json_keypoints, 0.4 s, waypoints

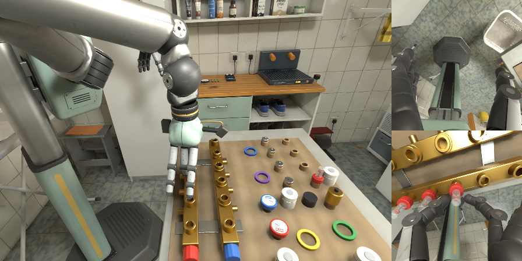R 129 -582 136, 0 0 -100, -83 -56 -1, 24, tips 0 -22 145, 23 103 129, 0 20 147, -23 101 131. L 408 -47 239, 0 0 -100, 0 -100 0, 126, tips 0 76 145, 23 -74 147, 0 -74 147, -23 -74 147. Base. Camera -132 -881 482, 60 61 -52, 70 -71 -4
{"right": {"points": [128.6, -582.2, 255.6, 147.4, -569.7, 135.7, 110.9, -594.2, 135.5], "thumb": [0.0, -21.7, 145.0], "index": [23.0, 102.5, 129.0], "middle": [0.0, 19.9, 146.7], "ring": [-23.0, 100.8, 130.9]}, "left": {"points": [408.7, -47.6, 358.9, 408.4, -120.3, 238.7, 408.4, 25.8, 239.1], "thumb": [0.0, 75.7, 144.9], "index": [23.0, -74.1, 146.5], "middle": [0.0, -74.1, 146.5], "ring": [-23.0, -74.1, 146.5]}, "base": [0.0, 0.0, 0.000]}

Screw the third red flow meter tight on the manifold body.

{"right": {"points": [129.5, -580.7, 255.8, 136.0, -559.1, 135.9, 123.3, -601.3, 135.7], "thumb": [0.0, -22.2, 145.0], "index": [23.0, 102.1, 129.6], "middle": [0.0, 20.0, 146.6], "ring": [-23.0, 103.1, 128.6]}, "left": {"points": [408.7, -47.3, 358.7, 408.4, -119.9, 238.4, 408.4, 26.2, 238.9]}, "base": [0.1, -0.2, 0.000]}
